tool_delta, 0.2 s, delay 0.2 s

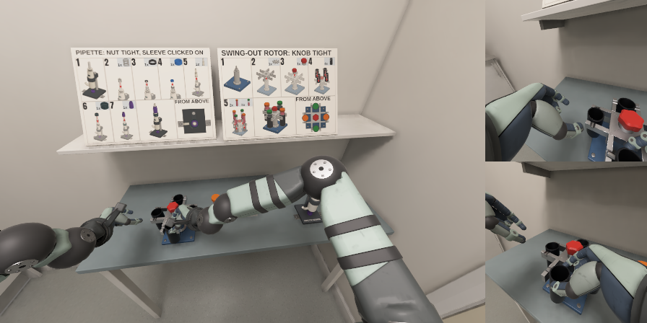R -237 487 320, -69 70 -17, -25 0 97, 20, tips 12 18 104, 12 62 105, 5 38 53, -8 36 47. L -342 437 317, 36 75 56, 84 0 -54, 26, tips 12 -13 104, 12 -67 105, 5 -36 62, -8 -33 55. Base. Head -12 35. Camera 612, 0 58 82, 100 0 0

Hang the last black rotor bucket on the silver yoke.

R504498494500500500502t500499500i500501500m500500500r500500500 L501501501500500500502t500502500i500499500m500500500r500500500 B500500500 E500501
